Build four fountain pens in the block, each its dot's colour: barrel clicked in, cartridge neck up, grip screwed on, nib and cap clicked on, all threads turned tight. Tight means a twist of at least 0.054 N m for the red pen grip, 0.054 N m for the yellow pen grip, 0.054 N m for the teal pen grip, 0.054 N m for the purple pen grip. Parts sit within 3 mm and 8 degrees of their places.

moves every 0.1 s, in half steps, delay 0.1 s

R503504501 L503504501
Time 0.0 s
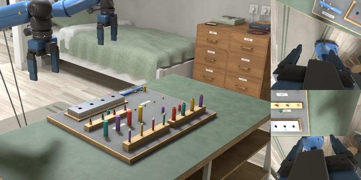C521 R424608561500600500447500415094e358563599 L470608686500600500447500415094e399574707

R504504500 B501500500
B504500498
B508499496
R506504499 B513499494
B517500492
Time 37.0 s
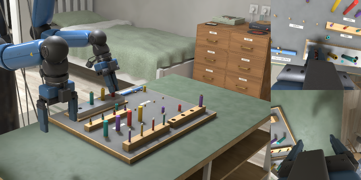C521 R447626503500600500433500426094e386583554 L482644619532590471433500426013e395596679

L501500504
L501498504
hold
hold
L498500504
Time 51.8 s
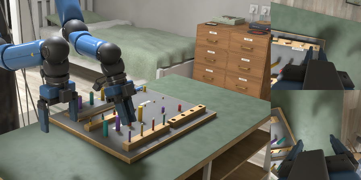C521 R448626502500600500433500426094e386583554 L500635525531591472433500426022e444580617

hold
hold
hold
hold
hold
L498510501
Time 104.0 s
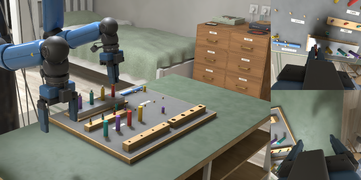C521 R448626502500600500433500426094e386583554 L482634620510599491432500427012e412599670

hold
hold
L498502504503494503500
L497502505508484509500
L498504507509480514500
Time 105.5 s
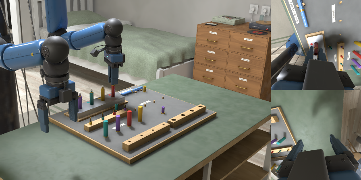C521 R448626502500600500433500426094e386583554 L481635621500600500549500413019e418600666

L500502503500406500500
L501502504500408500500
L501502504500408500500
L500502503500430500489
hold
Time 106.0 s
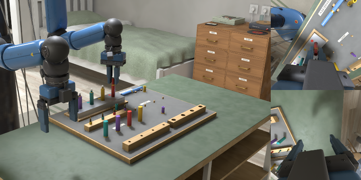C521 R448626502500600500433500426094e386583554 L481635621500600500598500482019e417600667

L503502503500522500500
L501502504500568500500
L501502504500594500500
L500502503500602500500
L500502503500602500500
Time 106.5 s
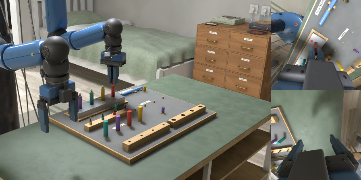C521 R448626502500600500433500426094e386583554 L481635621500600500589500454011e417600666

L501502504500602500497
L501502504500602500500
L501502504500602500500
L500502503500604500500
L500502503500602500500
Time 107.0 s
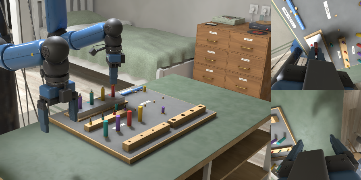C521 R448626502500600500433500426094e386583554 L481635621500600500513499401011e417600667

L501502504500602500500
L501502504500602500500
L501502504500602500500
L501502504502604499500
L501502504502604499500
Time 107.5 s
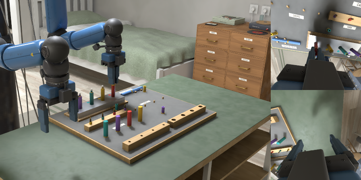C521 R448626502500600500433500426094e386583554 L481635621500600499425499433011e417600666

L501502504500602500500
L501502504500602500500
L501502504500602500500
L501502504500602500500
L501502504502604499500
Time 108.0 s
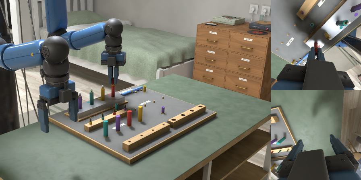C521 R448626502500600500433500426094e386583554 L481635621500600499403500524011e417600666

L501502504502604499500
L501502504500602500500
L501502504500602500500
L501502504500602500500
L500502503500602500500
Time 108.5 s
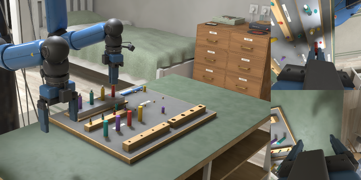C521 R448626502500600500433500426094e386583554 L481635621500600500465500594011e418600666

L500502503500602500500
L501502504500580500500
L499502506500538500500
L499502506500510500500
hold
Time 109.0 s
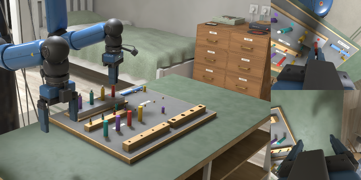C521 R448626502500600500433500426094e386583554 L481635621500600500538500592011e417600666

hold
L501502504500498500508
L500502503500490500500
L500502503500454500500
L501502504500416500500
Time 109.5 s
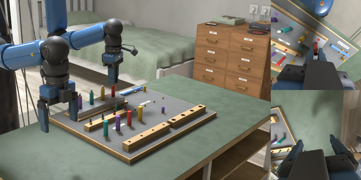C521 R448626502500600500433500426094e386583554 L481635621500600500531500595019e417600666

L501502504500400500500
L501502504500396500500
L500502503500396500500
L500502503498396501500
L500502503498396501500
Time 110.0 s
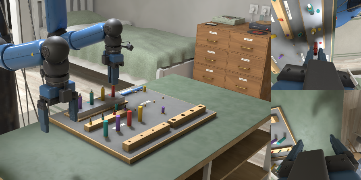C521 R448626502500600500433500426094e386583554 L481635621500600500441500581019e417600667

L501502504500396500500
L503502503500398500500
L501502502500398500500
L500502503498396501500
L501502504498396501500
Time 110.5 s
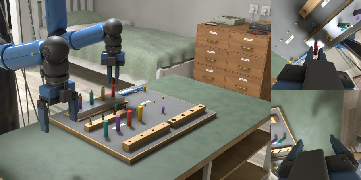C521 R448626502500600500433500426094e386583554 L481635621500600500400500497019e417600666

L501502504500396500500
L501502504500396500500
L500502503498396501500
L500502503498396501500
L501502504500396500500
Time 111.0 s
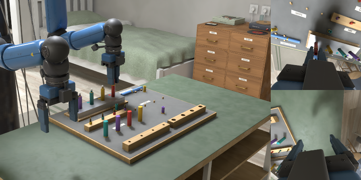C521 R448626502500600500433500426094e386583554 L481635621500600499447500415019e417600667

L501502504500396500500
L500502503498396501500
L500502503498396501500
L501502504500396500500
L501502504500398500500
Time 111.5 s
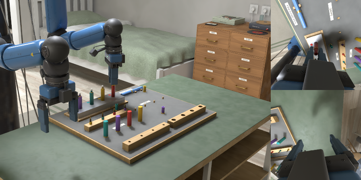C521 R448626502500600500433500426094e386583554 L481635621500600500542500409019e417600667

L500502503498398501500
L500502503498396501500
L501502504500396500500
L503502503500404500489
L501502502500444500500
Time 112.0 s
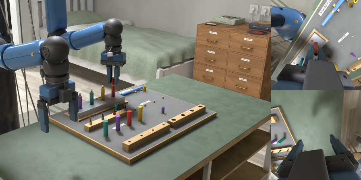C521 R448626502500600500433500426094e386583554 L481635621500600500599500483019e417600667

L500502503500492500500
L501502504500544500500
L501502504500584500500
L501502504500600500500
L501502504500602500500
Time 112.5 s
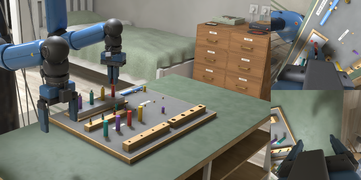C521 R448626502500600500433500426094e386583554 L481635621500600500591500457011e417600666

L501502504500602500500
L501502504500602500500
L501502504500602500500
L500502503500602500500
L500502503500602500500
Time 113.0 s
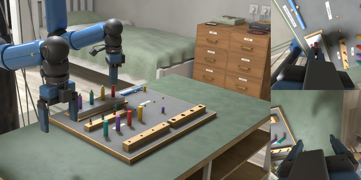C521 R448626502500600500433500426094e386583554 L481635621500600500517500401011e417600666

L501502504500602500500
L501502504500602500500
L501502504500602500500
L500502503500602500500
L500502503500604500500
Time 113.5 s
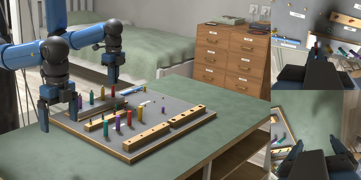C521 R448626502500600500433500426094e386583554 L481635621500600499429500430011e417600666

L501502504500604500500
L501502504500602500500
L501502504502602499500
L500502503502602499500
L500502503500602500500
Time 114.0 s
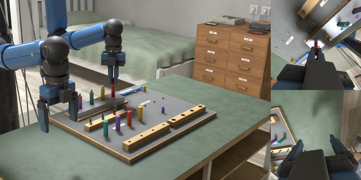C521 R448626502500600500433500426094e386583554 L481635621500600500402500519011e417600666

L501502504500602500500
L501502504500602500500
L501502504500602500500
L501502504500604500500
L501502504500602500500
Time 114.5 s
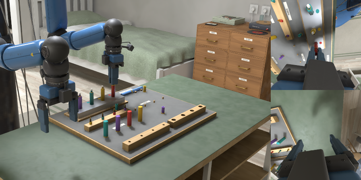C521 R448626502500600500433500426094e386583554 L481635621500600500460500592011e417600666

L501502504500602500500
L501502504500596500500
L500502503500560500500
hold
hold
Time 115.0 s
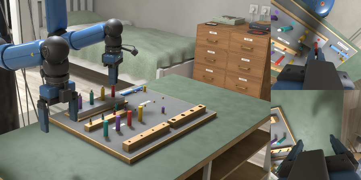C521 R448626502500600500433500426094e386583554 L481635621500600500533500594011e417600666

hold
L501502504500498500510
L501502504500490500508
L501502504500454500500
L501502504500418500500
L501502504498402501500
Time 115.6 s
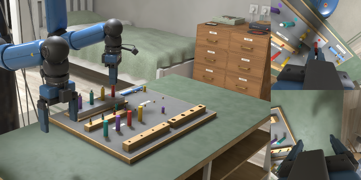C521 R448626502500600500433500426094e386583554 L481635621500600500510500600017e417600666

L500502503498398501500
L500502503500396500500
L500502503500398500500
L501502504500398500500
L501502504500398500500
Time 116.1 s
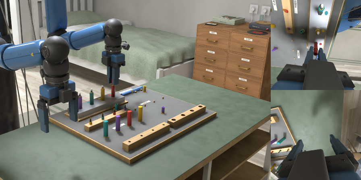C521 R448626502500600500433500426094e386583554 L481635621500600500424501565019e417600667

L501502504500396500500
L500502503498398501500
L500502503498398501500
L501502504500398500500
L501502504500398500500
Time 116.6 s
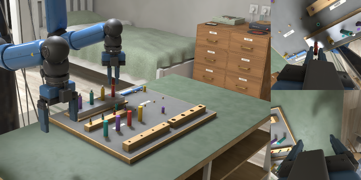C521 R448626502500600500433500426094e386583554 L481635621500600500403500474019e417600667

L500502503498398501500
L500502503498398501500
L501502504500398500500
L503502503500396500500
L501502502498398501500
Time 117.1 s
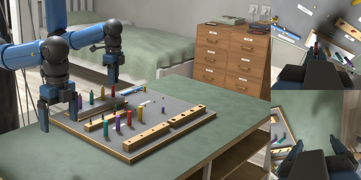C521 R448626502500600500433500426094e386583554 L481635621500600500467500406019e417600667

L500502503498398501500
L501502504500398500500
L501502504500398500500
L500502503498396501500
L500502503498398501500
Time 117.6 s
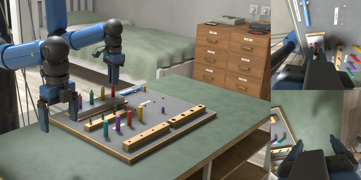C521 R448626502500600500433500426094e386583554 L481635621500600500559500419019e417600666

L501502504500398500500
L501502504500398500500
L500502503500404500489
L500502503500444500500
L500502503500494500500
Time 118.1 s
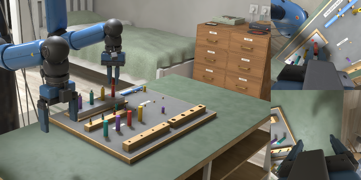C521 R448626502500600500433500426094e386583554 L481635621500600500600500496019e417600667

L501502504500544500500
L501502504500584500500
L501502504500600500500
L501502504500602500497
L501502504500602500497
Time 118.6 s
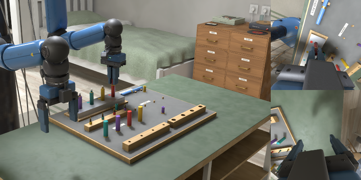C521 R448626502500600500432500426094e386583554 L481635621500600500581500441011e417600666

L500502503500602500497
L500502503500604500497
L501502504500602500497
L501502504500602500504
L500502503500602500500
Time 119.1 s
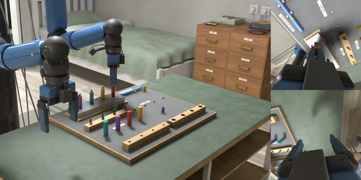C521 R448626502500600500433500426094e386583554 L481635621500600500497500400011e417600667

L500502503500602500500
L501502504500602500500
L501502504500602500500
L501502504500604500500
L501502504500604500500
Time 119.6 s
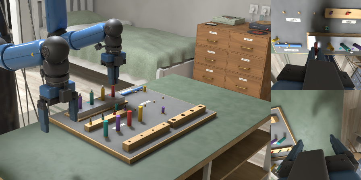C521 R448626502500600500433500426094e386583554 L481635621500600499416500446011e417600667

L501502504500602500500
L501502504502602499500
L501502504502602499500
L501502504500602500500
L501502504500602500500
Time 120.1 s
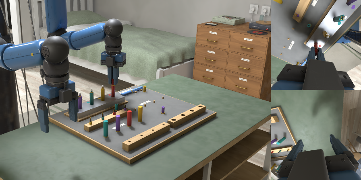C521 R448626502500600500433500426094e386583554 L481636621500600499412500547011e417600666

L500502503500602500500
L500502503500602500500
L501502504500602500500
L501502504500602500500
L501502504500602500500
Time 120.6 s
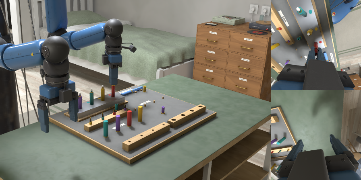C521 R448626502500600500433500426094e386583554 L481636621500600500479500598011e417600666

L500502503500596500500
L500502503500560500500
hold
hold
L501502504500500500500
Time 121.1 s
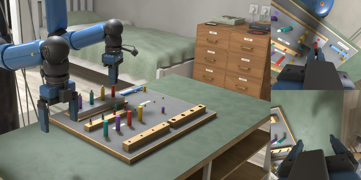C521 R448626502500600500433500426094e386583554 L481636621500600500534500594011e417600666

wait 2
L501502504500498500510
L501502504500490500508
L501502504500454500500
L501502504500418500500
L501502504500400500500
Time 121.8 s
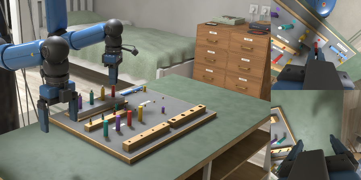C521 R448626502500600500432500426094e386583554 L481636621500600500519500598012e417600666

L500502503500398500500
L500502503500398500500
L500500503500398500500
L500500503500398500500
L501502504500398500500
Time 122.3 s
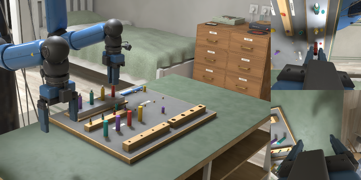C521 R448626502500600500433500426094e386583554 L481635621500600500431500572019e417600666

L501502504498396501500
L501502504498396501500
L500502503500398500500
L500502503500398500500
L500502503500398500500
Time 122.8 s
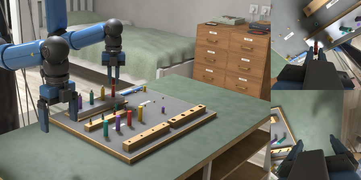C521 R448626502500600500433500426094e386583554 L481635621500600500401500484019e417600667

L501502504500398500500
L501502504498398501500
L503502503498398501500
L500502503500398500500
L500502503500396500500
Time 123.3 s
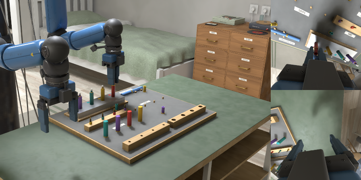C521 R448626502500600500433500426094e386583554 L481635621500600500457500410019e417600666

L500502503498396501500
L501502504498398501500
L501502504500398500500
L501502504500398500500
L500502503500398500500
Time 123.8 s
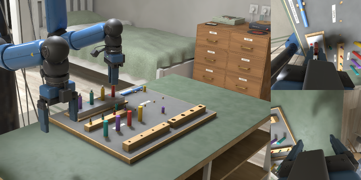C521 R448626502500600500433500426094e386583554 L481635621500600500551500414019e417600667

L500502503500396500500
L500502503500398500500
L503502503498406501488
L503502503498444501500
L501502504500492500500
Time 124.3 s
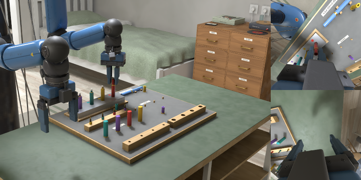C521 R448626502500600500433500426094e386583554 L481635621500600500600500491019e417600666

L500502503500546500500
L500502503500584500500
L501502504500600500496
L501502504500602500504
L501502504500602500500
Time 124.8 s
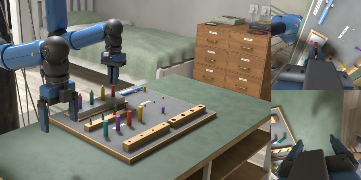C521 R448626502500600500433500426094e386583554 L481635621500600500586500448011e417600666

L500502503500602500500
L500502503500602500500
L499502506500602500500
L499502506500602500500
L501502504500602500500
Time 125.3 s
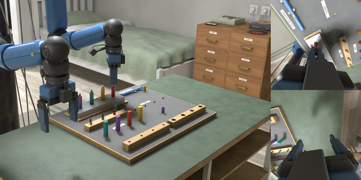C521 R448626502500600500433500426094e386583554 L481635621500600500506500400011e417600666

L501502504500602500500
L501502504500602500500
L501502504500602500500
L501502504500602500500
L501502504500602500500
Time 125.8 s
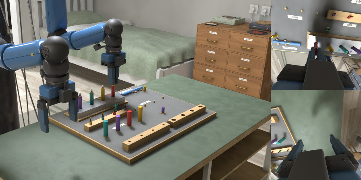C521 R448626502500600500433500426094e386583554 L481635621500600500422500438011e417600666

L501502504500602500500
L501502504500602500500
L501502504500602500500
L501502504500602497500
L500502503500602497500
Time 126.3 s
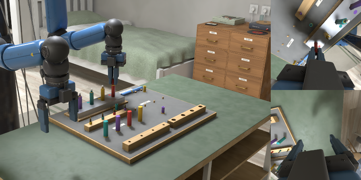C521 R448626502500600500433500426094e386583554 L481635621500600500407500538011e417600666

L500502503500604500500
L501502504500604500500
L501502504500602500500
L501502504500602500500
L500502503500604500500
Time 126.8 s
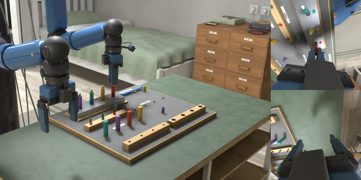C521 R448626502500600500433500426094e386583554 L481635621500600500469500595012e417600666

L498502504500596500500
L501502504500560500500
L501502504500522500500
hold
hold
